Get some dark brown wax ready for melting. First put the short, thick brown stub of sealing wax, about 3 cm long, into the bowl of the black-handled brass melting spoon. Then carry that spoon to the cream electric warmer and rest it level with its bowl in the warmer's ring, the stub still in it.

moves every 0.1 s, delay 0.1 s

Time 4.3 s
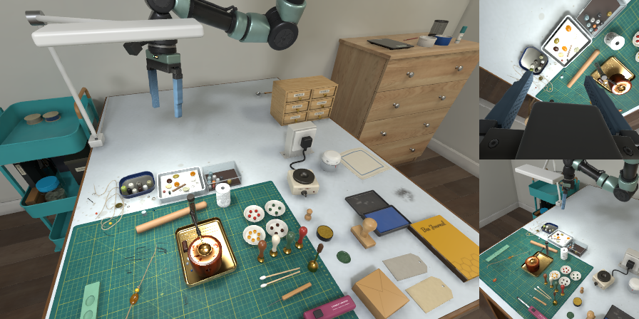C538 R451572392491599489580501440080e526527423

hold
R500502500
R500506500e500506500
R500513500e500514500
R500518500e500519500
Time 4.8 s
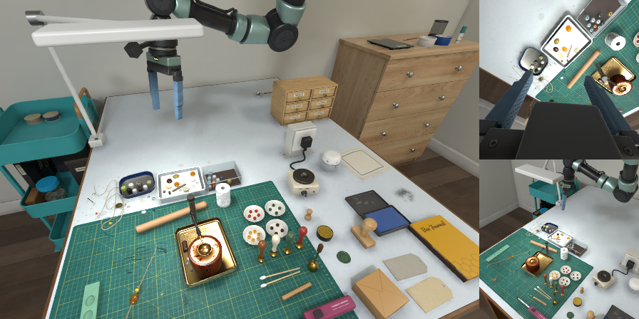C538 R451574392491599489580501440080e526528423

R500523500e501521499
R500526500e502522499
R500523500e501521499
R500520500e500520500
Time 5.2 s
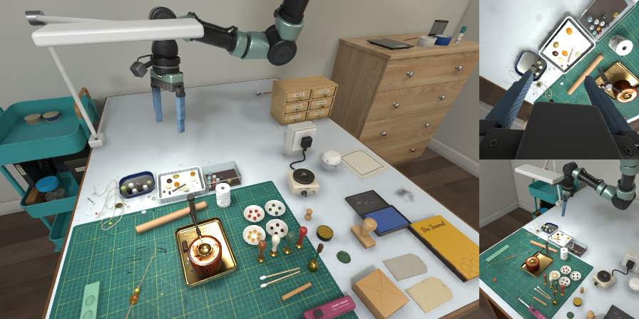C538 R451584392491599489580501440080e526537423

R500520500e500520500
R500521500e500520500
R500519500e500520500
R500519500e500520500
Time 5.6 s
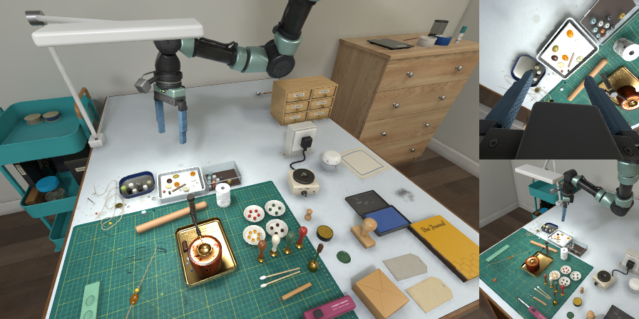C538 R451593392491599489580501440080e527546423

R500519500e500520500
R500520500e500520500
R500519500e500520500
R500520500e500520500
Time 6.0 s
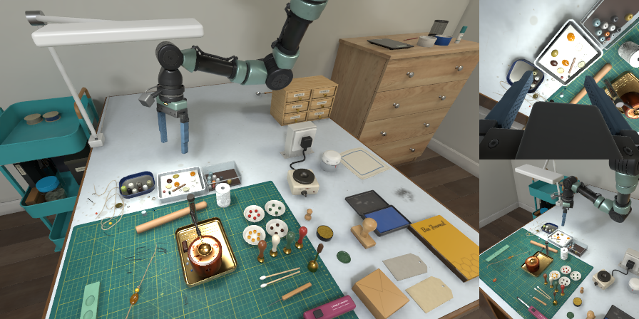C538 R451602392491599489580501440080e527554423

R500520500e500520500
R500519500e500520501
R500515500e498519502
R500509500e498514502
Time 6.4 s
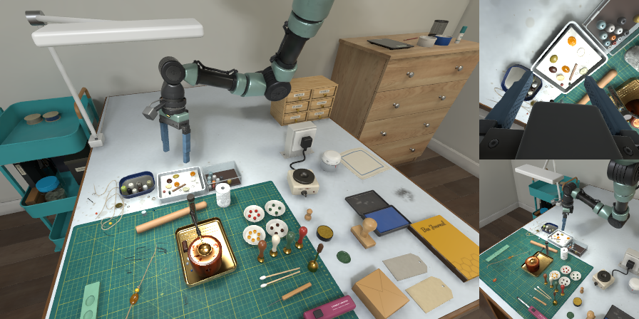C538 R451610392491599489580501440080e526563423

hold
hold
hold
hold
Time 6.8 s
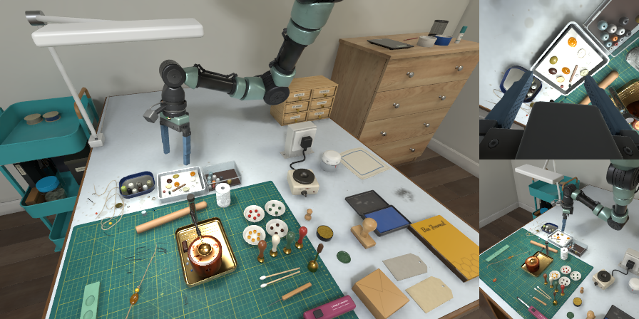C538 R451611392491599489580501440080e526567423

hold
R499500496501497502500
R499499492502493504494
R498499489502490506500
R497499486503487507500
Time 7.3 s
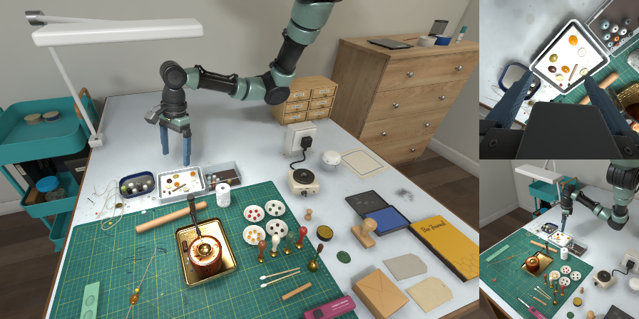C538 R451611391488599490583504445079e526567423

R497498484504485508500
R497498482504485509495
R497498482504485509500
R497498482504484509500e499495509
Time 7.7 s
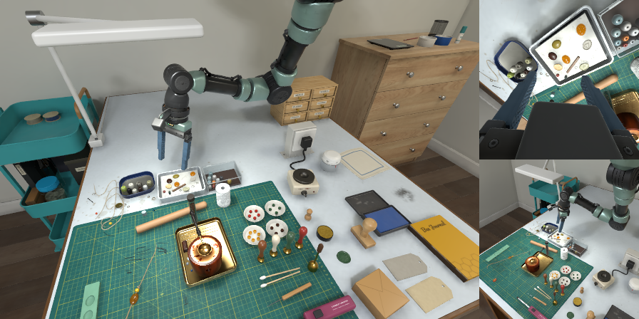C538 R450611384478597492592517464069e528567424

R497498482504484509500e497495510
R497498481504484509495e497496508
R497498481503484509500e497496507
R497498482503484509500e496495507
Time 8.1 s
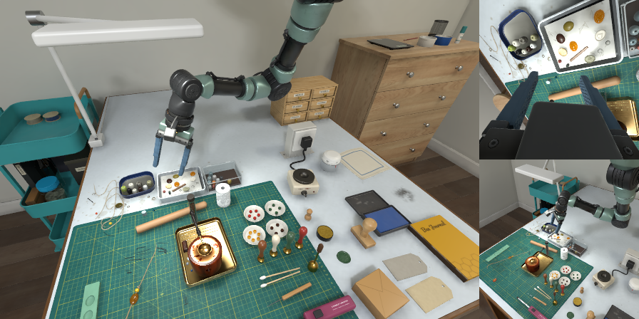C538 R448610376467594491594532488064e527565428

R497498482504485508500e495495506
R497498481504485508495
R498498481504484508500
R499498481504483508500
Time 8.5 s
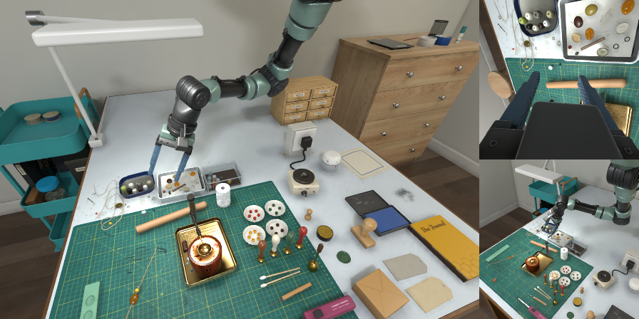C538 R447609367458590487589544512059e525563430

R500499481504483507500
R502499480504483505494
R503500481505483504500
R503500482505483503500
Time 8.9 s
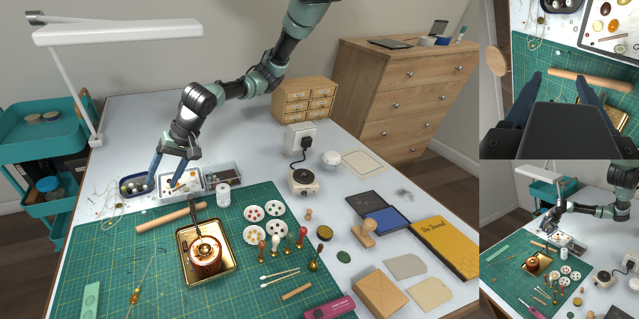C538 R448608359453586481578551537053e521561432

R505501482505483502500
R506501483506483501494
R508502483507483499500
R509503483507483498500e479493495
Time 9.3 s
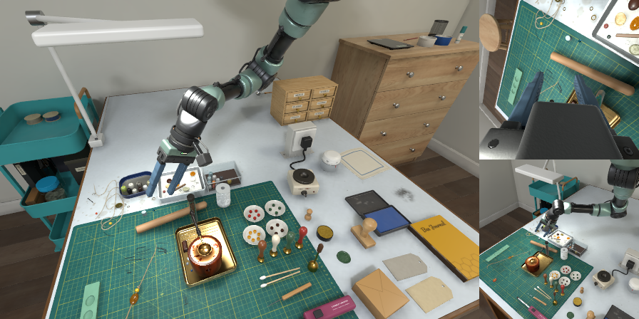C538 R450608351455586476563549560047e515559432

R510503484507483498500e478493494
R510503485508484497494e479494492
R511503486508484496500
R511503486508484495500
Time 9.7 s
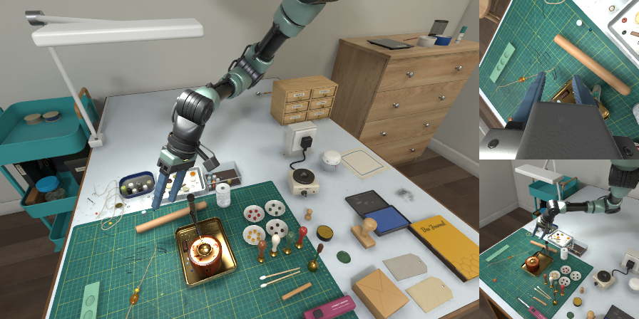C538 R454610344464590477546539580041e506556428

R511503486508484495500
R511503486508484496493
R511504486508484496500
R511503487508484496500
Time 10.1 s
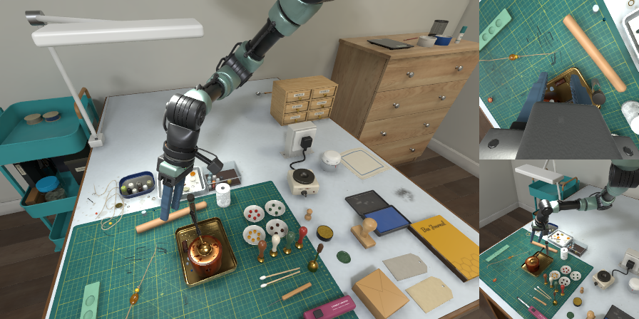C538 R458611338475595480530527592035e497554422

R510502488507486496500
R509502489506488497500e485492485
R506502492504491498500
R504501495503494498500
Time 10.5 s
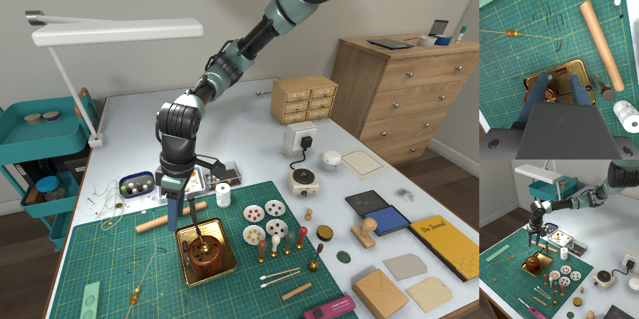C538 R464612332485598487507514599034e490550414

R502500498501497499500
hold
hold
R501506500501497499500
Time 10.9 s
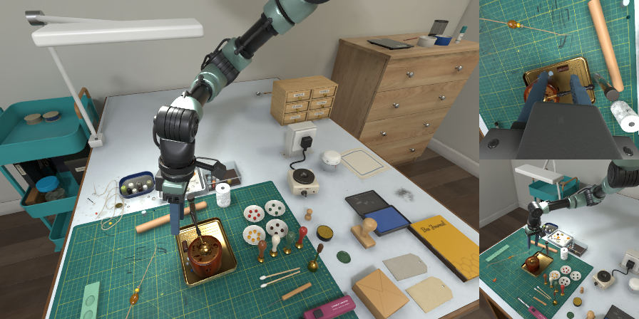C538 R465613331487598489501511599034e488549412

R501512500503493497500
R501518500504490496500
R501523500505488496500
R503525501506486495500
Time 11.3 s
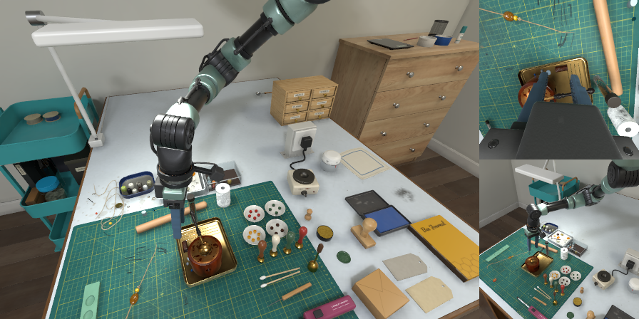C538 R465617331491599492493508599034e487549410

R502525501506486495500
R501525500504490496500e496498486
R501524500502494497500
R501519501501497499500
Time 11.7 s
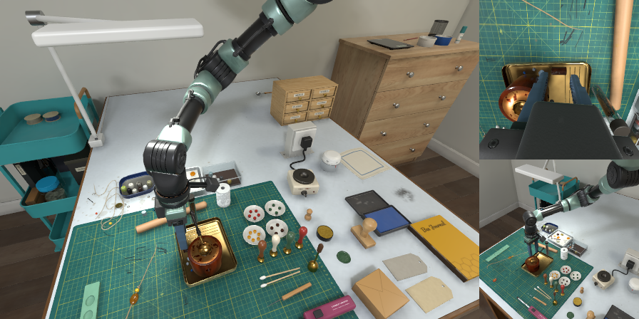C538 R466629331499600499474501597034e485548403

R501513500
R500507500
hold
hold
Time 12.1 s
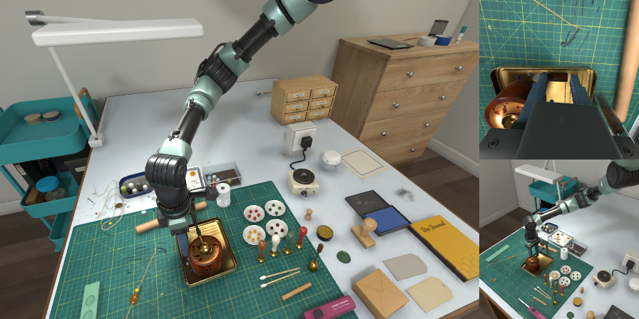C538 R466635331500600500472500596034e486550401

R500500500
R500500500500500500484
hold
hold
hold
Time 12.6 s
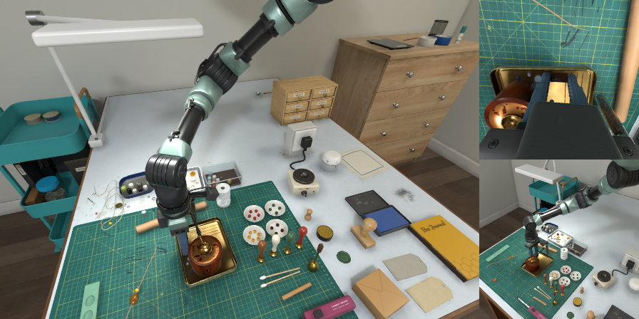C538 R466635331500600500472500596026e486550401

R500498500
R500491500
R500481500500500500490
R500470500
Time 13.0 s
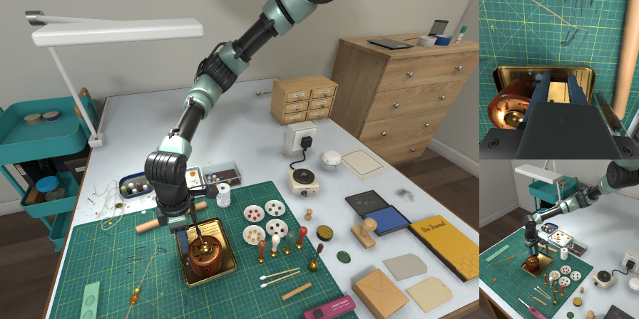C538 R466632331500600500472500596026e486549401

R501463499500501500500e491488507
R505468496500505500500e492491503
R510477492500509499500
R515488489500513500500
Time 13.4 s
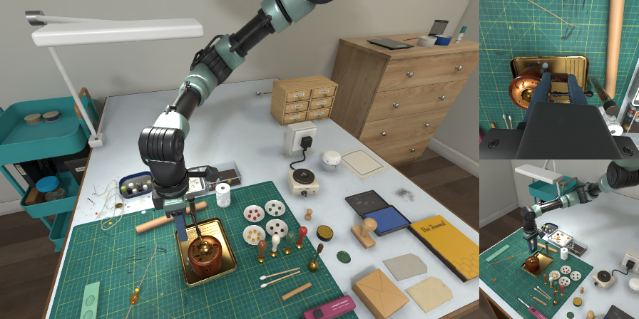C538 R468618330500600499477500597026e483546404

R517497487501516500500
R517501486500516500500
R517502487500516500500
R516501488500515500500
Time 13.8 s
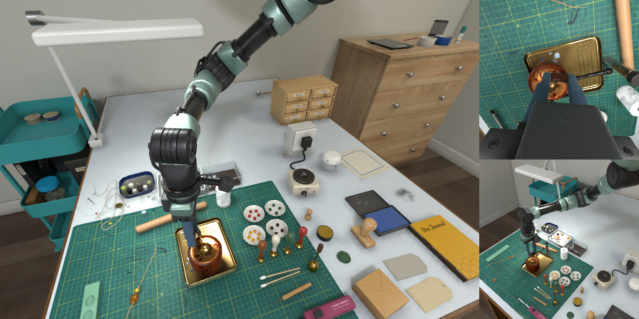C538 R475617325500600500500500600026e485549400

R513501489500512500500
R510501492500509500500
R506500495500506500500
R504500497499503500500
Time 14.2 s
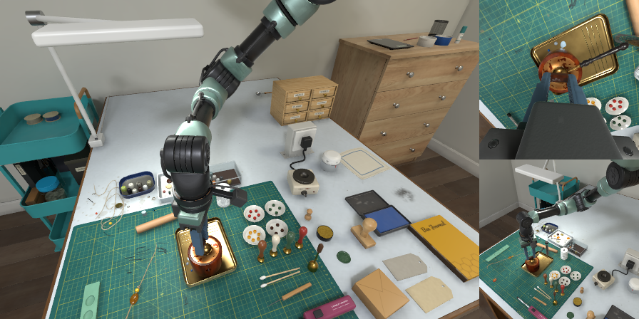C538 R480617321500600500517500599026e488552396

hold
R500500500500500500500
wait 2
R500504501e498497500
R499507501e499498499
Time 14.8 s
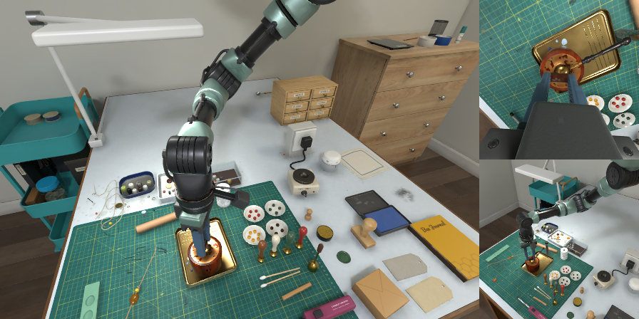C538 R481617320500600500518500598026e488552395

R499507500
R500507500
hold
R500501500501500500510
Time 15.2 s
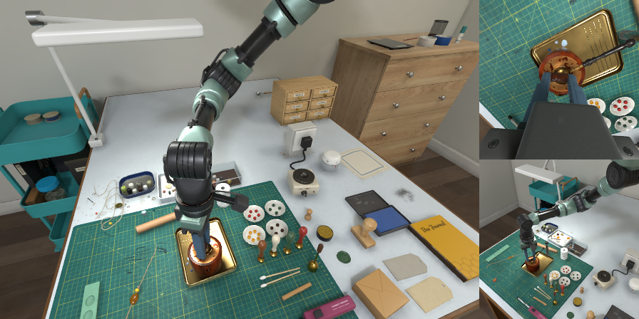C538 R481620320500600500518500598026e488552395

hold
hold
hold
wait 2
R500490500
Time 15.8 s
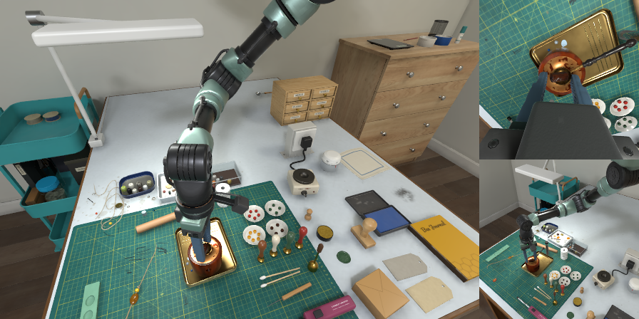C538 R481620320500600501518499598036e488552395

R500480501499501499500
R498479505496505498500
R498484509494509496500
R498491511492512495500
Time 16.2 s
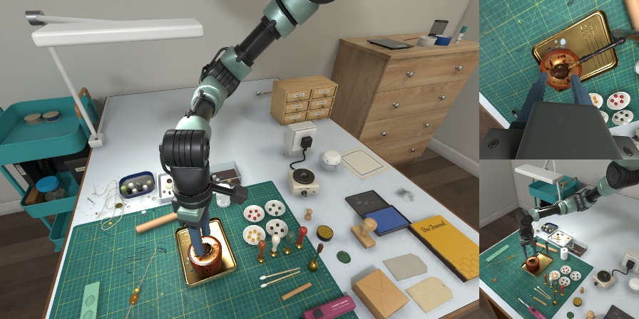C538 R480615321501600499520501598036e488552398

R497497512492514494500e513509526
R496500512491514494500
R496499512491514494500
R496499512491514494500
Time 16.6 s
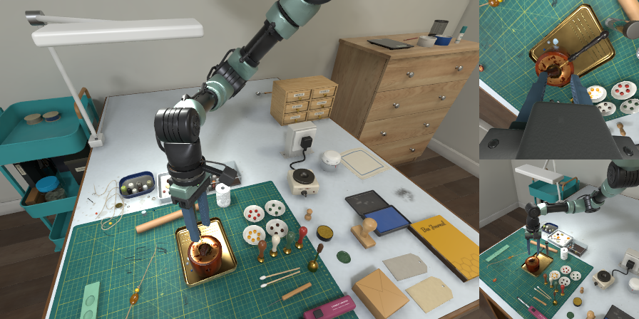C538 R479611327508598485541511591036e494556409

R496500512491514494500
R496499512491514494500
R496499512492514494500
R495499512492514495500
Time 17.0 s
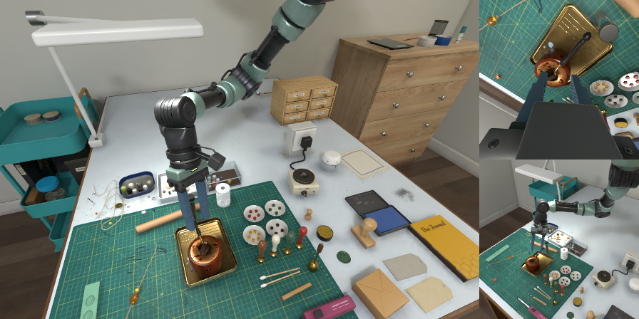C538 R477611332512594469561518577036e504561418

R496499512491514495500e524505515
R495499513491514494500
R495499513491514494500
R495500511492513495500
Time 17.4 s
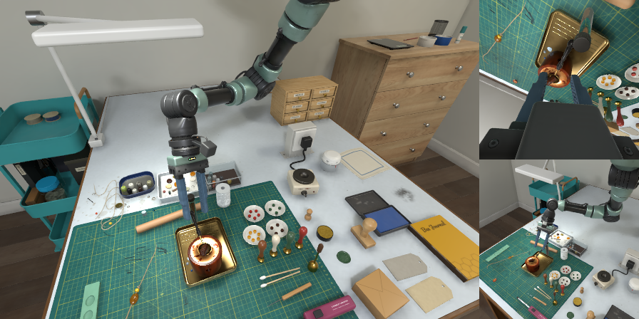C538 R475610337511588454577521560036e515563424

R496502510493511495500
R498509506496507497500
R499513503498503499500
R500509501
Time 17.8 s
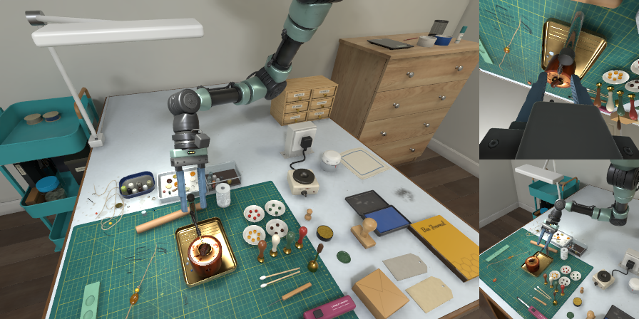C538 R473611341509582444587521545036e523564427

hold
R500501500
hold
R500501499
R500506496
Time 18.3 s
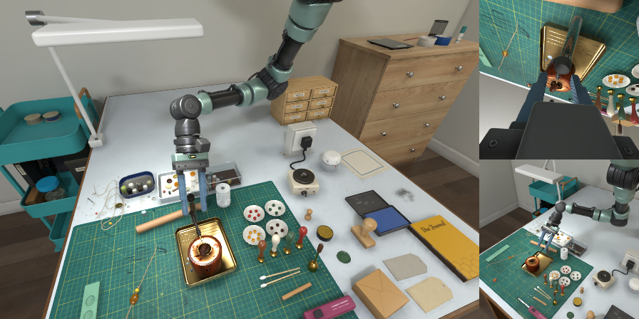C538 R473614342508582443588521543036e524565427

R501511492
R501515490
R501516489
R502513491
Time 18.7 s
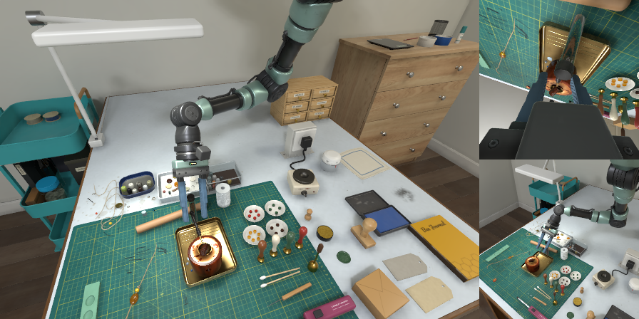C538 R473619339509582443588521543036e524566425

R501509494
R500505497
hold
hold
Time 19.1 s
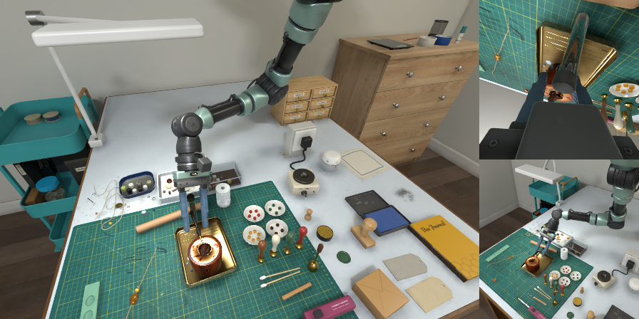C538 R474623336509582443588521543036e524567423

hold
R500500500501500500464
hold
hold
hold
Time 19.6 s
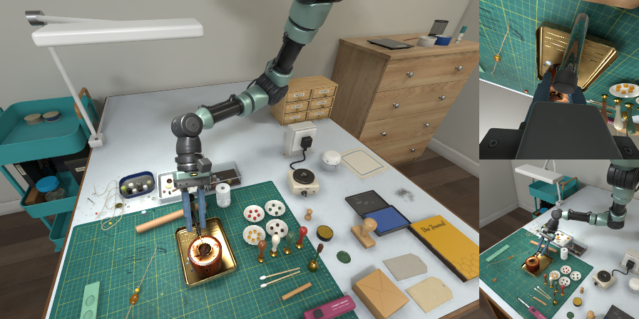C538 R474623336508582444588521544016e524567422

hold
hold
R500494500
R500484500
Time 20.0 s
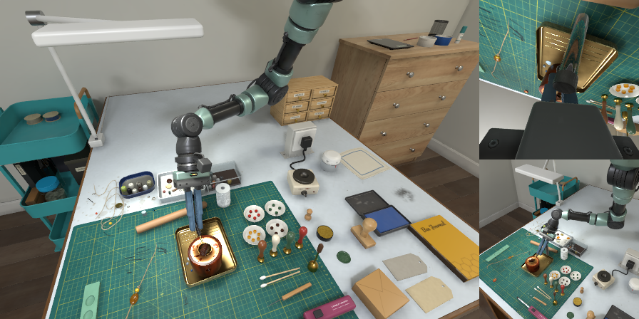C538 R474623336508582444588521544007e524567422

R502472501500498500500
R506462502499495500500
R512467505499490500500
R518482509500485500500
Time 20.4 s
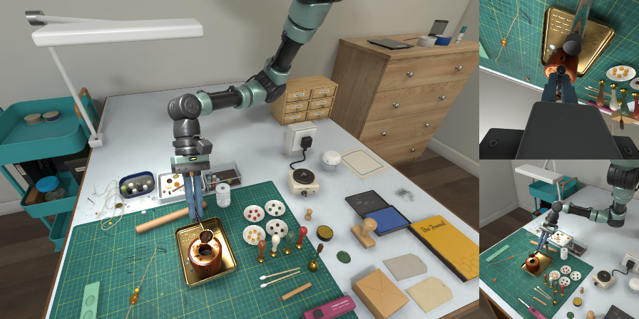C538 R475609336511582444585522548007e522566424

R522494511500483499500
R523499511500482499500
R522501512500481500500
R522501511500481500500
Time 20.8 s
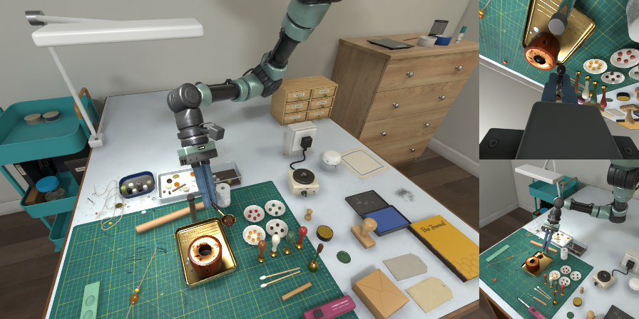C538 R485607341525582449570521568007e520563429

R523500512500482499500
R523500512501482499500
R522501512501481500500
R522501512500481500500
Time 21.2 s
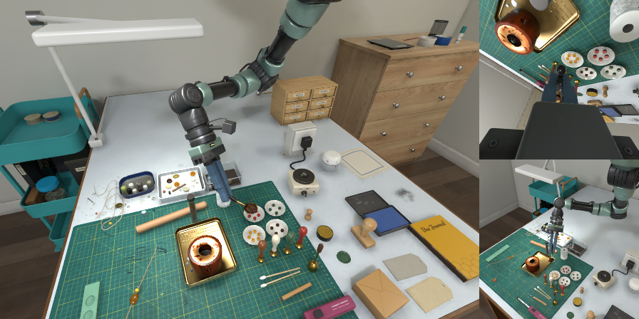C538 R495607347539582458548521585007e517560432

R521500513500482499500
R521500513500482499500
R521500513500481500500
R521500513500482500500
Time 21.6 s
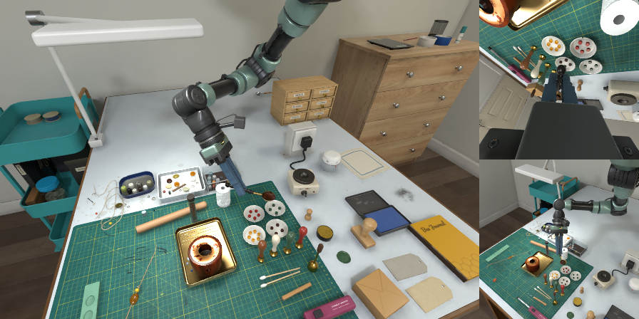C538 R504607352549582471522521595007e514557434

R521501513500482500500
R521501512500481500500
R521500513500482499500
R521500513500482499500
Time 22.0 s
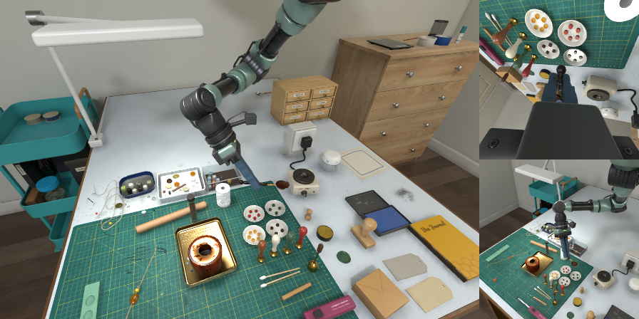C538 R513607358555582485495521598007e511555435

R520500513501482500500e487491501
R520500513501482500500e480486502
R520501513500482500500e482488500
R519501513500482500500
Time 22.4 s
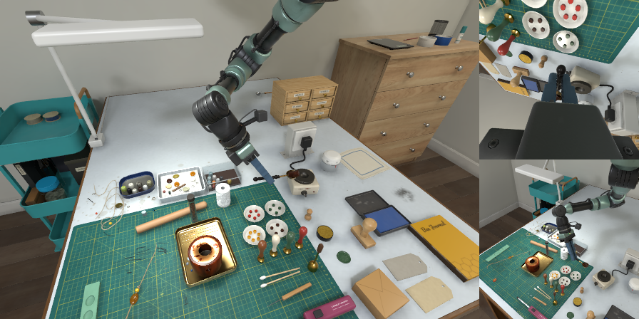C538 R521607363557582500471520594007e505551436

R519500513500482500500
R520500513500481499500e484491494
R520502513500481499500e479489492
R519505514500482500500e485494491
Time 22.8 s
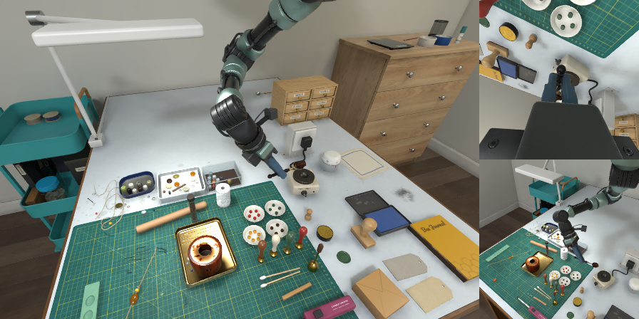C538 R531608370555582518443521580007e499548434

R519512513500486500500e494500493
R518523511500491500500
R515526508500495500500
R510521505
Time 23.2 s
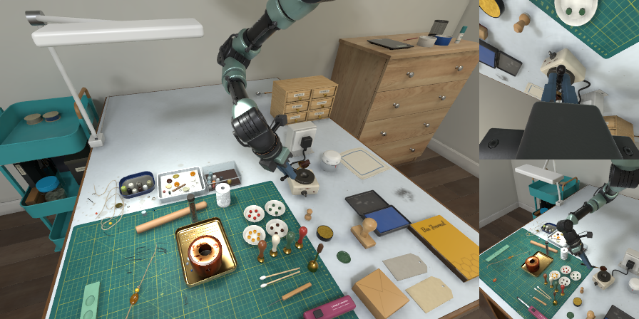C538 R539615376550582528429521568007e496547431

R505513503
hold
hold
hold
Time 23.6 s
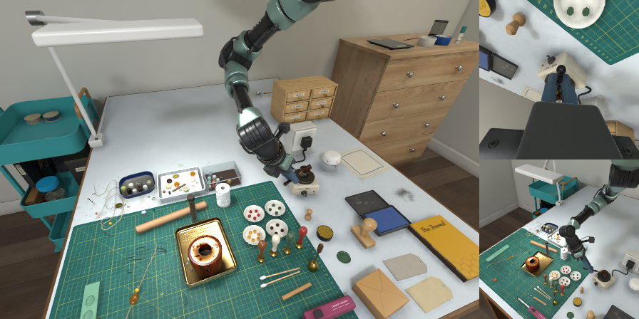C538 R541620377550582528429521567007e497548431

R499507500
R499514500
R500514500
R501510500
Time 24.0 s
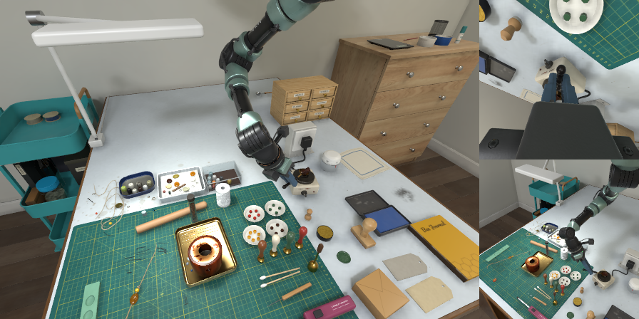C538 R540624377550582528429521567007e497549430

R500505500
R500502499
hold
hold
